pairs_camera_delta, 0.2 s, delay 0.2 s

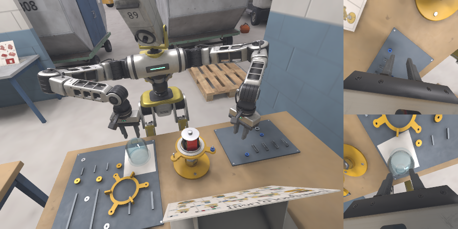R -177 91 743, 10 77 62, -99 7 8, 45. L 298 84 730, 10 77 63, -54 -49 69, 32. Base. Camera 676, -10 -77 -63

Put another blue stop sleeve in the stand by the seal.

R: position x=+0 y=+0 z=+0 | L: position x=+81 y=-6 z=+55 rotation rx=-1.0 ry=-9.6 rz=-8.2 | base forward=+0 left=+0 turn_left=+0.0
